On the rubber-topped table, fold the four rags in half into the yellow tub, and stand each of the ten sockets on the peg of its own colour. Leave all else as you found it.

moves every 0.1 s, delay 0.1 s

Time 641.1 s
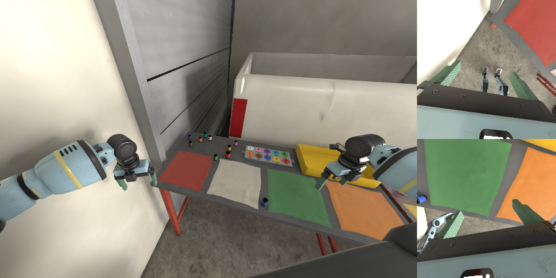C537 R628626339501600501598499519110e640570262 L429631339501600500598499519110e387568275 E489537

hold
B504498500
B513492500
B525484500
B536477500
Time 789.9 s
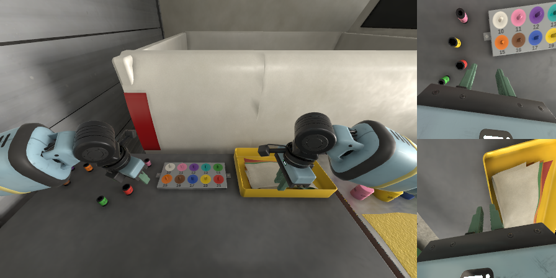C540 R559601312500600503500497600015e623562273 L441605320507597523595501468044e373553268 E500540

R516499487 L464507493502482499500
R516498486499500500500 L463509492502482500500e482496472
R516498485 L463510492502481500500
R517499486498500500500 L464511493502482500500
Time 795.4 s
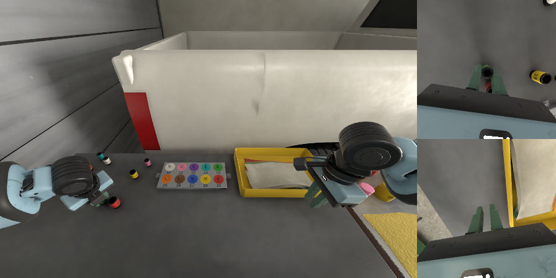C540 R575599299500600500500500600015e637558255 L405624310475595518557500582022e362558250 E500540

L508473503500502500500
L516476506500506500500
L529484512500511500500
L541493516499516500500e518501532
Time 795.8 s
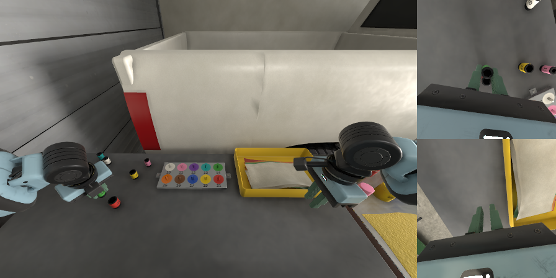C540 R575599299500600500500500600015e637558255 L410612312476595520563499578022e363555252 E500540

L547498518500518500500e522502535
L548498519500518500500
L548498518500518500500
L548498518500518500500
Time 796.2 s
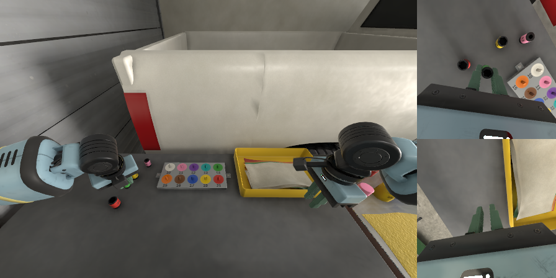C540 R575599299500600500500500600015e637558255 L430612320482595525581500558022e372557267 E500540

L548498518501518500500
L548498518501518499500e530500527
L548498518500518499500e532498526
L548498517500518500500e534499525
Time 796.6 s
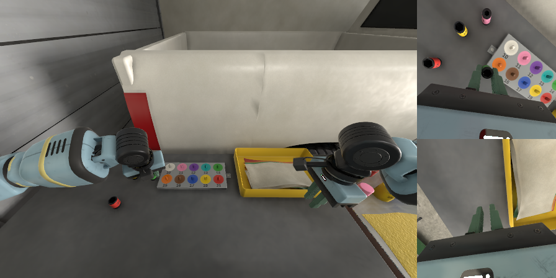C540 R575599299500600500500500600015e637558255 L451611328490595529594500534022e385558280 E500540

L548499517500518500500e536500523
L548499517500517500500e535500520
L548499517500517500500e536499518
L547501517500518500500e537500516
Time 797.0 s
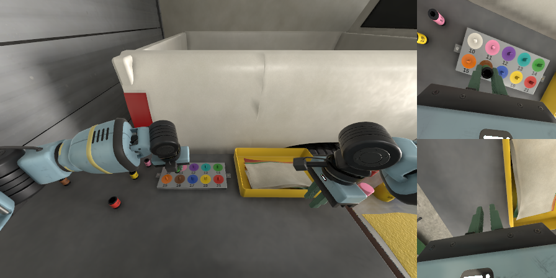C540 R575599299500600500500500600015e637558255 L473611336498595530600500508022e400558290 E500540

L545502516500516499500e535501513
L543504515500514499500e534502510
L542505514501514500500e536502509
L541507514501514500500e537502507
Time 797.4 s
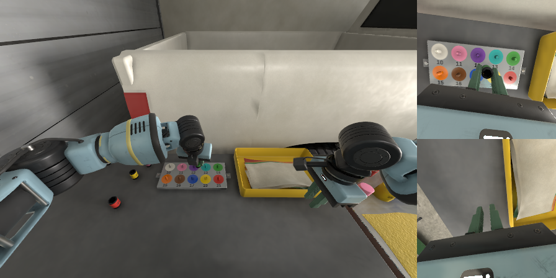C540 R575599299500600500500500600015e637558255 L492612343505595530599500484022e417558296 E500540

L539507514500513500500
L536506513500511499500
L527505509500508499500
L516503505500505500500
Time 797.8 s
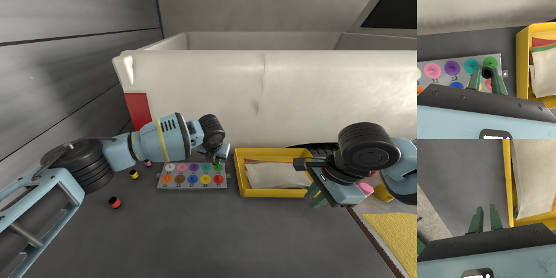C540 R575600299500600500500500600015e637558255 L509615349511595528594499466022e433560299 E500540

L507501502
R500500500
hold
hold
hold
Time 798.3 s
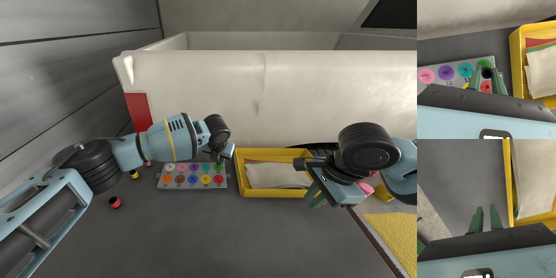C540 R575600299500600500500500600015e637558255 L512615350512595528593500463022e438560299 E500540

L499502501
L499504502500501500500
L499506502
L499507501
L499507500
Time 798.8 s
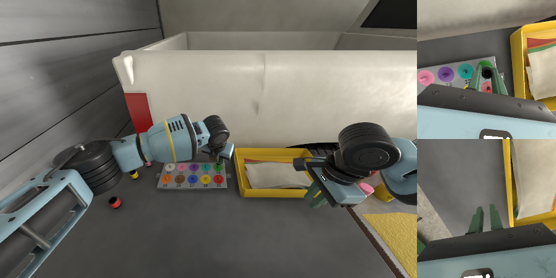C540 R575600299500600500500500600015e637558255 L512617351512595528593500462022e438561299 E500540

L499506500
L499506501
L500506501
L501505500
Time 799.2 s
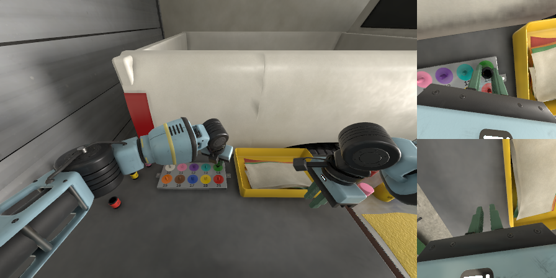C540 R575600299500600500500500600015e637558255 L511620351512595528593500462022e438562298 E500540

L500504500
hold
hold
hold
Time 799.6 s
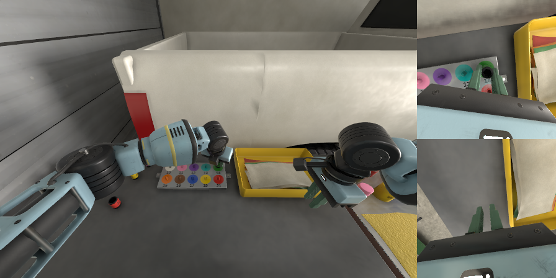C540 R575600299500600500500500600015e637558255 L511622351512595528593500462022e438563298 E500540

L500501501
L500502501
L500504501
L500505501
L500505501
